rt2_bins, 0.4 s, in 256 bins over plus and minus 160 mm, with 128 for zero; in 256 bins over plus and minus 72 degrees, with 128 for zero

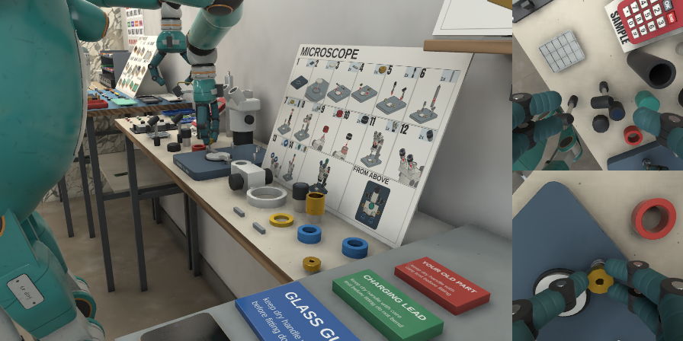R 426 49 60, 2 -2 -100, 62 78 0, 14, tips 0 -16 145, 12 14 146, -12 16 147. L 428 295 172, 0 0 -100, 86 -51 0, 57, tips 0 38 136, 12 -37 137, -12 -37 137. Base. Camera 34 -898 305, 46 83 -31, 87 -49 0

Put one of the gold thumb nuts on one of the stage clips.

0 128 128 123 128 128 128 255 128 128 128 128 128 128 128 128 128 128 128 128 128 128 128 138 128 128 128 128 128 128 128 128 128 128 128 128
